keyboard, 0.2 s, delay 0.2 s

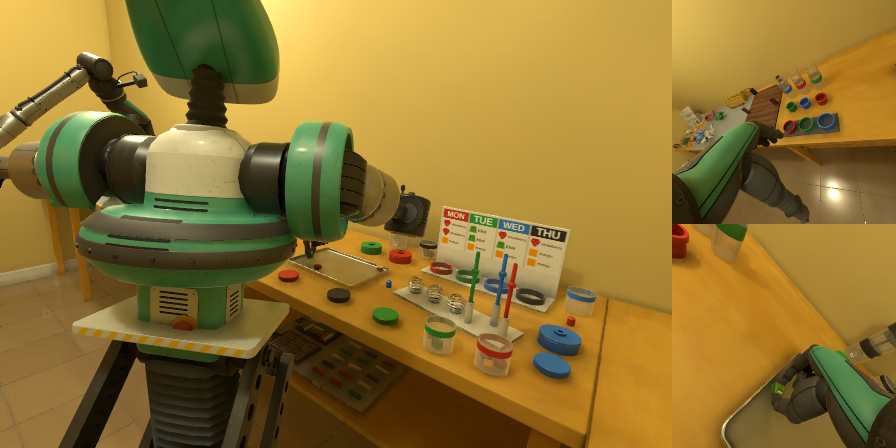R -65 387 1085, 0 100 0, 35 0 94, 6, tips 15 30 124, 16 59 126, 6 43 74, -10 40 66, -21 39 59. L -542 68 981, 0 100 0, -15 0 -99, 96, tips 15 12 123, 21 -106 124, 4 -106 125, -13 -107 122, -28 -104 102. Base. Camera 408, 1 25 97, 100 -5 0

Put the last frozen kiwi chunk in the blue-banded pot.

R> d34 r23 s17 e1 x6 index 0 -1 0 middle 0 0 -2 ring 0 0 -2 little 0 0 -1
